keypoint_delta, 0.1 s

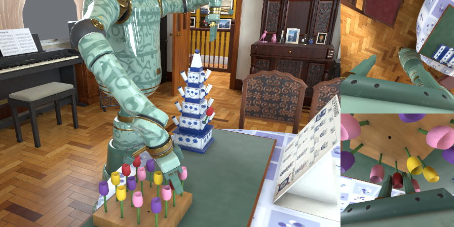R 19 452 665, 32 94 13, -34 -2 94, 28. L 229 146 1571, 0 100 0, -25 0 -97, 110. Base. Camera 568, 0 34 94, 100 -1 0

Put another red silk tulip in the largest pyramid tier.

R500500500498501507503501492 B500500500
